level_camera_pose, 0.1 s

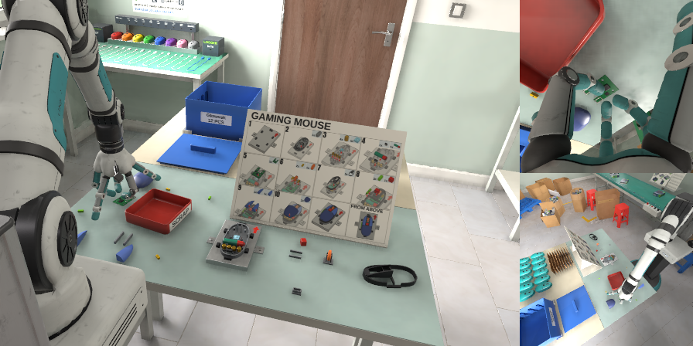R -349 638 937, 1 100 3, -86 0 51, 20, tips 0 -19 133, 112 -36 129, 10 14 133, -10 15 133, -113 -36 129. Base. Camera 659, 3 50 87, 100 -7 0
R413659484501600503414500551020t500500500i500500500m500500500r500500500l500500500 B500500500

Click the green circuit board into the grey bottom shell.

R413664485501600503414500551020t500501501
